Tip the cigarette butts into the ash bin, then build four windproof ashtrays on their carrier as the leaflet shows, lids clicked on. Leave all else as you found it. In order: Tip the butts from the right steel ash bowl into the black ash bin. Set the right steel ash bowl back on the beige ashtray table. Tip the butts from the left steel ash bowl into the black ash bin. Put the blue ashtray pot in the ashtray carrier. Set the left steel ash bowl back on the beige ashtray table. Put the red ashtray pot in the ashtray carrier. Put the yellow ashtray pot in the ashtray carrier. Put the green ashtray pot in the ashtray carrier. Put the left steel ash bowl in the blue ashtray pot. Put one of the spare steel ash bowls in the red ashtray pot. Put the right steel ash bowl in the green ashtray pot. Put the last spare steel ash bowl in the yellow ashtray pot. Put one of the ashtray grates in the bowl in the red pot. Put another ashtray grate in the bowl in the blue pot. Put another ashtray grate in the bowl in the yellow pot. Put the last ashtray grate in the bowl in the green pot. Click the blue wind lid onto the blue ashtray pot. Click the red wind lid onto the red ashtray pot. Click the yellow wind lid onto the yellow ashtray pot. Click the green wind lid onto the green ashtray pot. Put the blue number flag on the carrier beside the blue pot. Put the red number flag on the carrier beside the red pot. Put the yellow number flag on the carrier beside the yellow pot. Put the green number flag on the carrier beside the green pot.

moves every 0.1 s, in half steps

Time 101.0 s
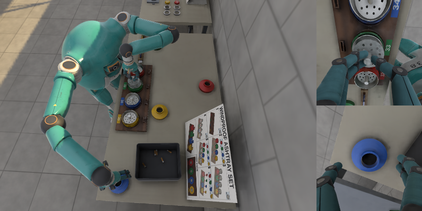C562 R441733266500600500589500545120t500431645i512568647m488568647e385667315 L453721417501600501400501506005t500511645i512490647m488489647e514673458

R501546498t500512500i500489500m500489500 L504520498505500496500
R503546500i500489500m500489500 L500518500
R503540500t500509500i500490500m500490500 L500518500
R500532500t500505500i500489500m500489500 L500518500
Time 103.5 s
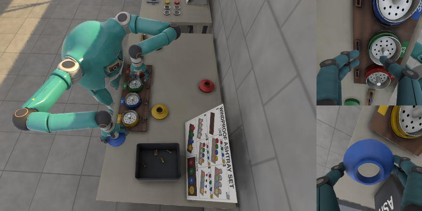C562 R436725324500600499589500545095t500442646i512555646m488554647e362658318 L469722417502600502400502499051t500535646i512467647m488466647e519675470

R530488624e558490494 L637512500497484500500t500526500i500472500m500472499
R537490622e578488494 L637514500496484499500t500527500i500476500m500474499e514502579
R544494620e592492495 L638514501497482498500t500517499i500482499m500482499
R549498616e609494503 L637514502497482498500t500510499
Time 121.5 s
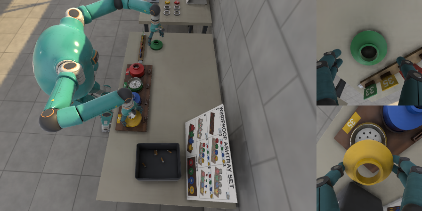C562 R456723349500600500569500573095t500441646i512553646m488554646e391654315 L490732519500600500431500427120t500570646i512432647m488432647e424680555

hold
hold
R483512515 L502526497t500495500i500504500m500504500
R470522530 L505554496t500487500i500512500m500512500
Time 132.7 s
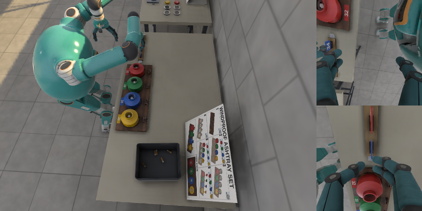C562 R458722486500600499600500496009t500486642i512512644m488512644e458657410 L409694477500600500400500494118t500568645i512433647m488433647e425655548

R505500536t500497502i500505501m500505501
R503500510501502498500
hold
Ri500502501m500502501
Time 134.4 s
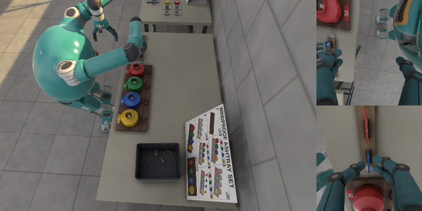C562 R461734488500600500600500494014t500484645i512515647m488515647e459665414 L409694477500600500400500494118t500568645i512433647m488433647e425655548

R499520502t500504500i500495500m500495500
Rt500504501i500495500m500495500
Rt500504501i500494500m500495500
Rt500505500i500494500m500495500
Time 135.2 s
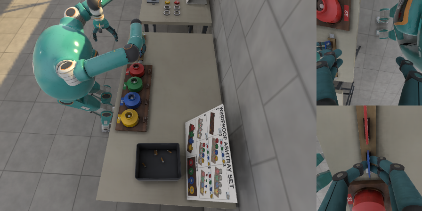C562 R460736488500600500600500494000t500490646i512507647m488508647e459665414 L409694477500600500400500494118t500568645i512433647m488433647e425655548

R500498500t500516492
R500488500i500488494
R501476498m500488495 L503502502t500495500i500504500m500504500
R503460492 L517510511t500488500i500511500m500512500
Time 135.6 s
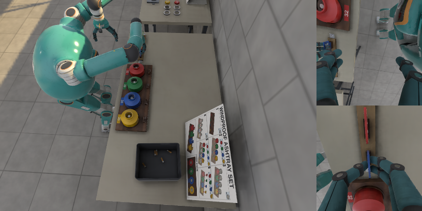C562 R461734488500600500600500494000t500491645i512507646m488507646e458664414 L409694477500600500400500494116t500567645i512434647m488433647e425655548

R507452481 L538522522500502500500t500488500i500511500m500512500e483514532
R525460448 L563536536500504500500t500491500i500511500m500511500e472522546
R542476413 L580546547500506500500t500495500i500511500m500512500e472540549
R553488392 L591550553500508500500t500496500i500511500m500512500e469542550
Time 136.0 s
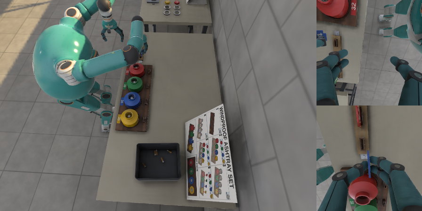C562 R466725477501600500600499494000t500491645i512507646m488507646e460659402 L422701485499600500400499497090t500555646i512448647m488448647e420661557

R555500383 L595554553501508498500t500495500i500511500m500512500e470528542
R550500380 L595554553500506497500t500493500i500511500m500512500e473526535
R541504375 L594554555500506497500t500492500i500512500m500512500e483532522
R534500374 L592550554501506498500t500491500i500512500m500512500
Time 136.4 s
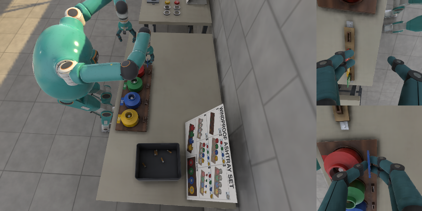C562 R477725450500600501600500494000t500491645i512507646m488507646e459659377 L443713497499600499400499502069t500548646i512461647m488462647e415668565

R524504372 L588548550501506498500t500491500i500512500m500512500
R514502371e459494393 L569540538501506498500t500491500i500512500m500512500
R504502371 L548528527t500488500i500512500m500511500
R491500371 L525512514t500488500i500506500m500505500
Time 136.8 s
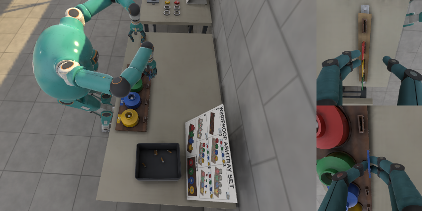C562 R480726422500600500600500494000t500491645i512507646m488507646e450659353 L458722506499600500400499505044t500537646i512475647m488476647e415674565

R484500371 Lt500488500i500505500m500504500
R477502373 L501500498t500491500i500501500m500501500
R476504380 Lt500497499i500505499m500505499
R481502404 Lt500497500i500501500m500501500
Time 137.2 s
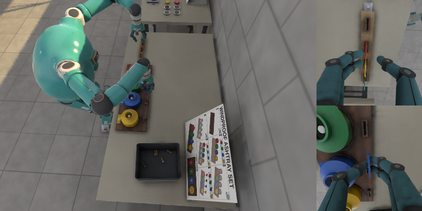C562 R476726394500600500600500494000t500491645i512507646m488507646e433659332 L459722506500600500400500505028t500525645i512479647m488480647e415674565

R486500433 Lt500496499i500503499m500503499
R493500467 Lt500490497i500506498m500506498
Lt500499500i500501500m500501500
Lt500500501i500498501m500497501
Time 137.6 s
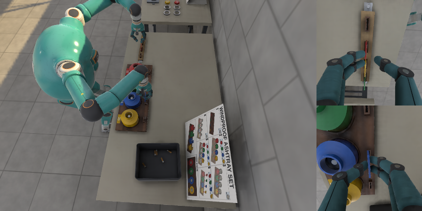C562 R474726385500600500600500494000t500491645i512507646m488507646e426658327 L459722506500600500400500505017t500519644i512484645m488484645e415674565

Li500496501m500496501
hold
hold
hold
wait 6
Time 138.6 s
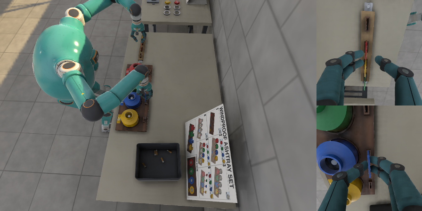C562 R474726385500600500600500494000t500491645i512507646m488507646e427658327 L459722506500600500400500505024t500521645i512480647m488480646e415674565

R500506497499502494500 L506516499
R498514496499502492500 L512532497t500496500i500504500m500504500
R497518498499502494500 L512542497t500495500i500505500
R500518500 L508542499t500495500i500505500m500505500
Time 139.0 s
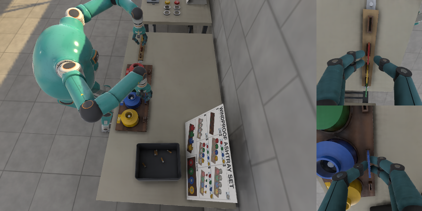C562 R473729384504600500600496493000t500491645i512507646m488507646e426659326 L462729505500600500400500505017t500517645i512483647m488483646e416677564

R500516500 L504538501t500495500i500505500m500505500
R500516500 L500532500t500495500i500505500m500505500
R500522500 L498518499t500495500i500505500m500505500
R500524500 L498506499t500495500i500505500m500505500
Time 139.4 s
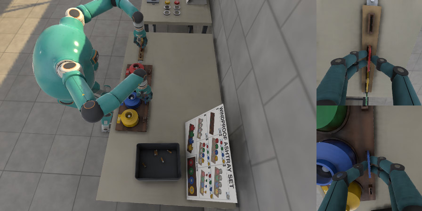C562 R474734384504600499600496493000t500491645i512507646m488507646e426660327 L462735505500600500400500505006t500512645i512489647m488489647e416681564

R500514500 Lt500495500i500505500m500505500
Lt500495500i500505500m500505500
Lt500499500i500501500m500501500
R500502500 Lt500494497i500505498m500504498
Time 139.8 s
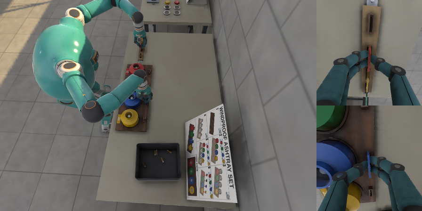C562 R474735384504600499600496493000t500491645i512507646m488507646e427660327 L462735505500600500400500505001t500510646i512491647m488491647e416681565

Lt500488493i500509495m500509495
Lt500484491i500512494m500512494
Rt500511495i500491496m500490496 L500498500t500485492
R500500500t500504499i500497499m500497499 L500488500i500512495m500512495
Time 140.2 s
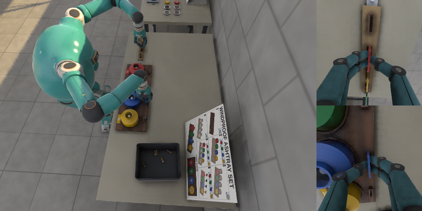C562 R474735384504600499600496493000t500491645i512507646m488507646e427660327 L462734505500600500400500505000t500508645i512492646m488492646e416681565

R500498500t500499500i500501500m500501500 L500476500
Rt500498500i500502500m500502500 L502462494
R500496500t500497500i500503500m500503500 L506454482
R500474500t500496500i500504500m500504500 L515462448
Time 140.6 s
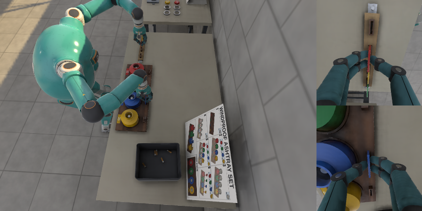C562 R473733384504600499600496493004t500488646i512510646m488510647e427660327 L463726502500600500400500505000t500508645i512492646m488492646e417677563

R504452501t500493500i500507500m500507500e494482501 L525476413e556486434
R530444510500500503500t500495500e517480518 L530492389
R556448523501500506500t500498500i500504500m500504500e543494533 L531502382
R564468529501500506500t500496500i500506500m500506500e553498543 L532506380
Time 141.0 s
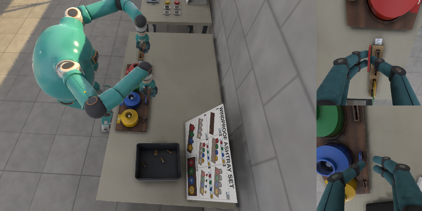C562 R481722388502600500600498493016t500483646i512516647m488516647e430657330 L469725478499600501400499505000t500508645i512492646m488492646e431676545

R556488526501500506500e546504538 L532508380
R533494516e527504524 L531506382
L528504388
Rt500499500 L521506410
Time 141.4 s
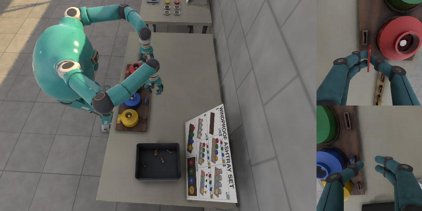C562 R487721390500600500600500493024t500479646i512520646m488520647e437658336 L475726453499600501400499505000t500508645i512492646m488492646e439676520

L516502437
L509502469
hold
hold
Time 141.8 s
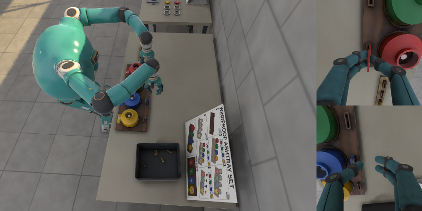C562 R487721390500600500600500493024t500479646i512520647m488520647e437658336 L477726447499600501400499505000t500508645i512492646m488492646e440675511

L502500501498502499500
hold
L500500500
hold
L500500497501498493500
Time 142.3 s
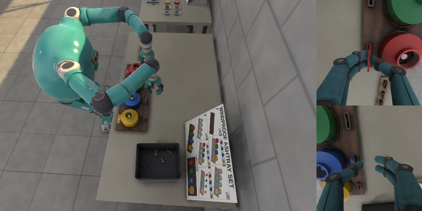C562 R487721390500600500600500493024t500479646i512520647m488520647e436658336 L477726447500600500400500506000t500508645i512492646m488492646e440676512

L501500496500498487500
L500506497
L500514500
L500518500
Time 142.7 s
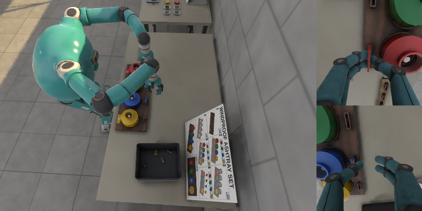C562 R487721390500600500600500493024t500479646i512520647m488520647e436658336 L477728447506600500400506505000t500508645i512492646m488492646e440676513

L500518500
L500520500
L500522500
L500516500
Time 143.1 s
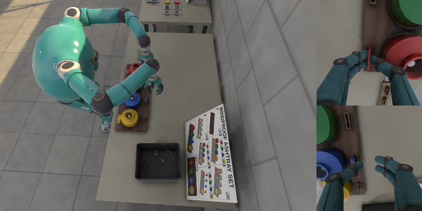C562 R487721390500600500600500493024t500479646i512520647m488520647e436658336 L477732446505600500400505505000t500508645i512492646m488492646e440678513

hold
hold
hold
L500498500t500493497i500506497m500506497
Lt500501500i500501500m500501500
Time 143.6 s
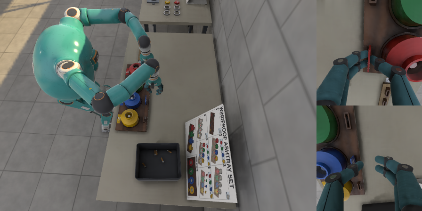C562 R487721390500600500600500493024t500479646i512520647m488520647e436658336 L477733446505600500400505505000t500508645i512492646m488492646e440679513

L500498500t500502500i500498500m500499500
L500494500t500502500i500497500m500497500
L500474500t500503500i500496500m500496500
R499500504 L498450503t500507500i500493500m500493500
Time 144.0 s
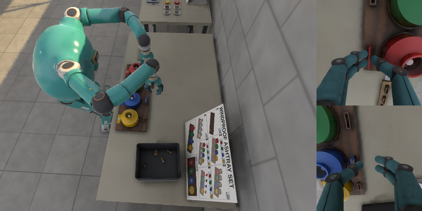C562 R487721390500600500600500493024t500479646i512520647m488520647e436658336 L477729446506600500400506505006t500512645i512489647m488489646e440677513

R495500529 L486438525
R489500560 L468438551t500504500i500497500m500497500
R483500593 L452448579t500505500i500495500m500495500
R479500618e553494569 L438462596500500503500
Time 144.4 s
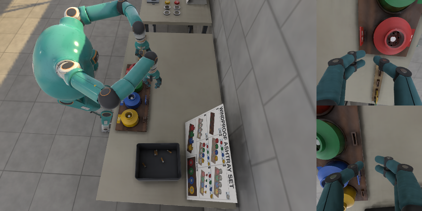C562 R485721406500600500600500493024t500479646i512520647m488520647e442658341 L469716459506600500400506505018t500518645i512483647m488483646e438671525

R476500633 L432470604m500496500
R476500636 L432470607499502504500t500502500
R476502633 L431472609e444484606
R476500636e542498609 L432470607502500504500e429464605
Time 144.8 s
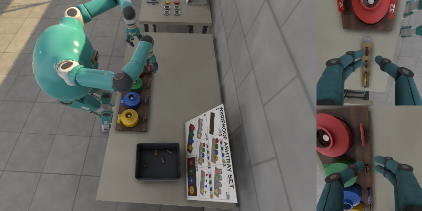C562 R479722436500600500600500493024t500479646i512520647m488520647e454658362 L454710483505600499400505506024t500521645i512480647m488480647e427668549

R474500634500498500500e535496615 L431470606502500504500e420466597
R474500634e525500621 L430470607501500506500e409478594
R474502634e516504623 L430472607e400482587
R476500636e505504625 L432472607e389480578
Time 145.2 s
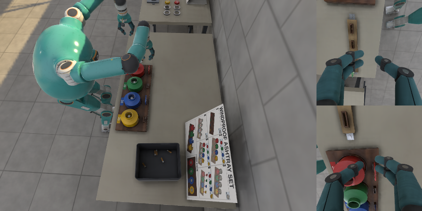C562 R474722466500600499600500494024t500479646i512520647m488520647e460658389 L439703506503600500400503506024t500521645i512480647m488480647e407662570

R476500633e493506626 L432470607502500504500e378480570
R476500633e482508628 L431470606e369480558
R476500633e470510631 L433472603499502504500e361474542
R476500633e454514631 L437472598
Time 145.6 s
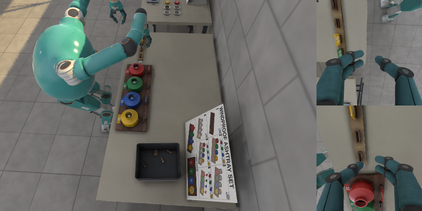C562 R468722495500600499600500494024t500479646i512520647m488520647e456659419 L424697530501600499400501507024t500521645i512480647m488480647e378657583

R478502620e445518620 L452478574500500503500
R482500605e436518612 L468486551
R488500587 L480492533
R490500568 L491496515502500501500
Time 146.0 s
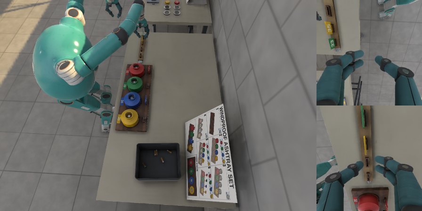C562 R464722517499600499600500494024t500479646i512520647m488520647e442664445 L417694540500600499400500507024t500521645i512480647m488480647e359653584

R492502552
R497500533
R497500513
hold
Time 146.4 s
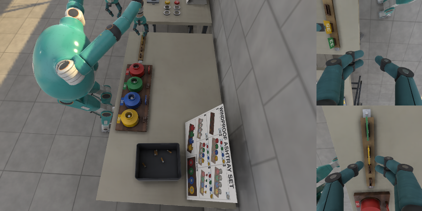C562 R463722523500600499600500494024t500479646i512520647m488520647e430667456 L417694540500600500400500507024t500521645i512480647m488480647e359653584

hold
hold
hold
R500518500
R500538500t500505500i500496500m500496500
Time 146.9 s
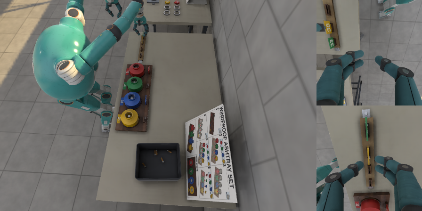C562 R463723523500600500600500494024t500479646i512520647m488520647e431668456 L417694540500600500400500507024t500521645i512480647m488480647e359653584

R500548500i500495500m500495500
R499546502t500505500m500495500
R499542502t500505500i500495500m500495500
R500532500t500505500i500495500m500495500
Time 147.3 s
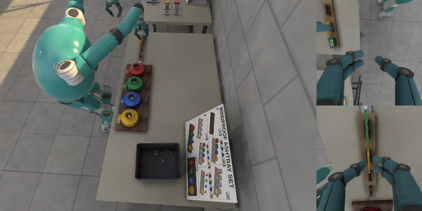C562 R463734523500600500600500494013t500485646i512515647m488515647e432673455 L417694540500600500400500507024t500521645i512480647m488480647e359653584

R500518500t500505500i500495500m500495500
Rt500505500i500495500m500495500
Rt500505500i500495500m500495500
Rt500505500i500495500m500495500
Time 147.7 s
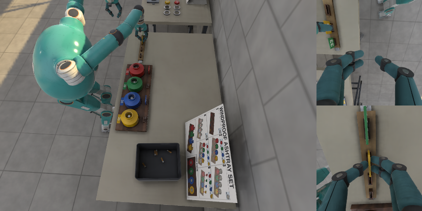C562 R463736523500600500600500494002t500490646i512510647m488510647e432675455 L417694540500600500400500507024t500521645i512480647m488480647e359653584

Rt500501500i500497500m500499500
Rt500506497i500496498m500495498
Rt500512493i500491495m500491495
Rt500517491i500488494m500487494
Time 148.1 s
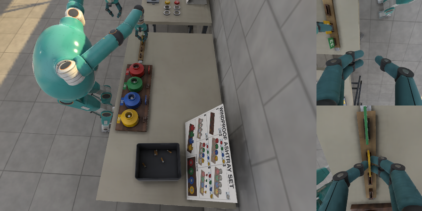C562 R463736523500600500600500494000t500492646i512508647m488508647e432675455 L417694540500600500400500507024t500521645i512480647m488480647e359653584

R500498500
R500488500
R501476498
R499460494
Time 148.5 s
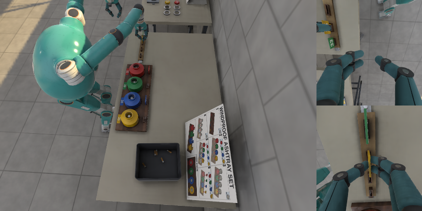C562 R463733523500600500600500494000t500492645i512508646m488508646e433673455 L417694540500600500400500507024t500521645i512480647m488480647e359653584

R498450486 L503500500
R496454469e546454450 L513506500
R492466451 L523516500
R491472443 L530518500
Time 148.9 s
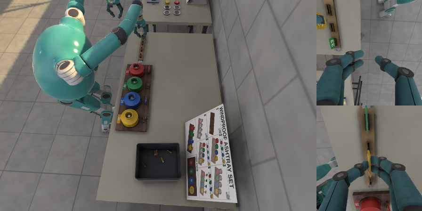C562 R462724516501600500600499494000t500492645i512508646m488508646e442664444 L420696540500600500400500507024t500521645i512480647m488480647e362654584

R490472431 L543526500
R486470411 L567542501
R485470395e548464388 L588554500
R484468384e537458380 L601562500
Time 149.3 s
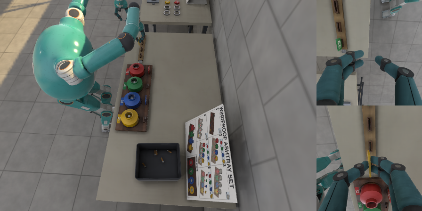C562 R459717498501600500600499494000t500492645i512508646m488508646e453657423 L434704540499600500400499507024t500521645i512480647m488480647e375659584

R483466378 L606564501501498498500
R483468375 L604564502
R485472375 L597560502
R490478373e499484378 L577548502
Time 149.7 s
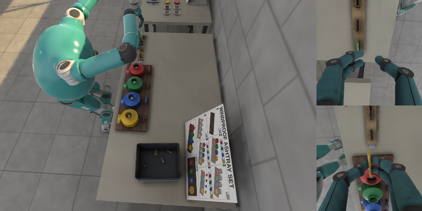C562 R455710470501600500600499494000t500492645i512508646m488508646e458650396 L457718540499600500400499506024t500521645i512480647m488480647e394669580

R494482371e488488375 L553532500
R496488371e478494374 L524514501
R501494372e468500372
R506498371
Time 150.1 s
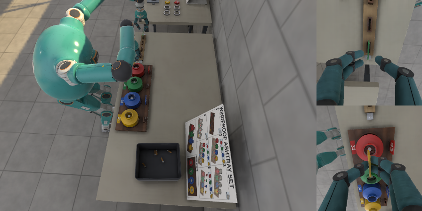C562 R455708442501600500600499494000t500492645i512508646m488508646e453649367 L464722541500600500400500506024t500521645i512480647m488480647e399672577

R509504371499498502500
R514510371
R518516372
R521520375
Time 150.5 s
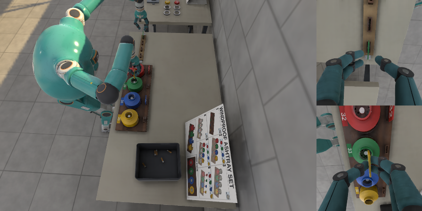C562 R458710414500600501600500494000t500492645i512508646m488508646e439653341 L463722541500600500400500506024t500521645i512480647m488480647e398672577

R524524377
R529530378
R530534379
R530536379
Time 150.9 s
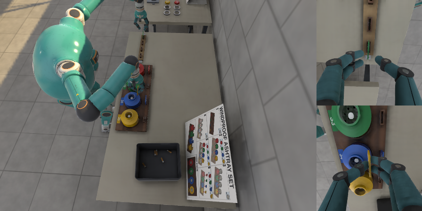C562 R463716387500600501600500494000t500492645i512508646m488508646e421656325 L463722541500600500400500506024t500521645i512480647m488480647e398672577

R532536380
R531536382
R528534392
R522526416
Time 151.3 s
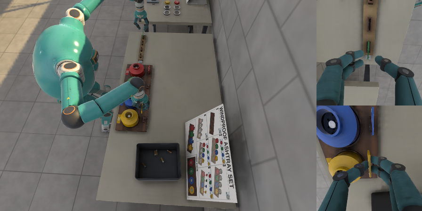C562 R470724361500600501600500494000t500492645i512508646m488508646e409656319 L463722541500600500400500506024t500521645i512480647m488480647e398672577

R514516443
R506508472
hold
hold
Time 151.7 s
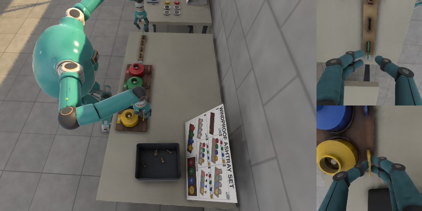C562 R472726353500600500600500495000t500492645i512508646m488508646e407656318 L463722541500600500400500506024t500521645i512480647m488480647e398672577

hold
hold
R499502502498502493500 L503518500
R496506502498502486500 L506536499t500496500i500504500m500504500
